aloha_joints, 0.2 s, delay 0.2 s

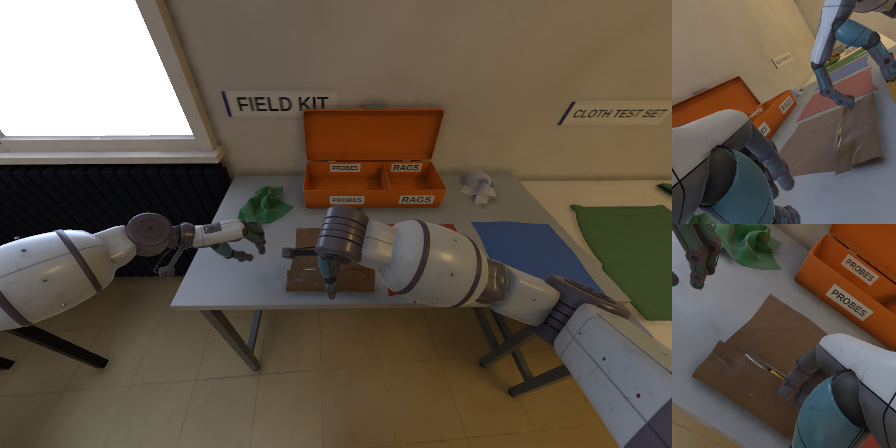R joints 72 31 -67 125 36 -102 74, 541 13 894, -22 0 -97, 97 3 -22, 63, tips 21 16 153, 30 99 155, 5 100 154. L joints 64 70 -62 107 121 -29 -60, 641 244 883, 17 -37 -91, -46 79 -40, 20, tips 21 -38 154, 30 -78 155, 6 -78 154. Torso joints 481. Base. Head 0 45. Camera 196 0 1447, 71 0 -71, 0 -100 0
[1.114, 1.216, -1.081, 1.870, 2.118, -0.506, -1.041, 0.17, 0.021, -0.038, 0.154, 0.030, -0.078, 0.155, 0.006, -0.078, 0.154, 1.252, 0.539, -1.173, 2.186, 0.629, -1.788, 1.295, 0.53, 0.021, 0.016, 0.153, 0.030, 0.099, 0.155, 0.005, 0.100, 0.154, 0.481, 0.000, 0.000, 0.000, 0.001, 0.786]

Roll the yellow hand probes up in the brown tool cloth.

[0.883, 1.174, -0.863, 1.762, 2.511, -0.619, -1.541, 0.17, 0.021, -0.038, 0.154, 0.030, -0.077, 0.155, 0.006, -0.078, 0.154, 1.219, 0.525, -1.203, 2.205, 0.565, -1.803, 1.346, 0.63, 0.021, 0.010, 0.153, 0.030, 0.105, 0.155, 0.005, 0.106, 0.154, 0.481, 0.000, 0.000, 0.000, 0.001, 0.786]
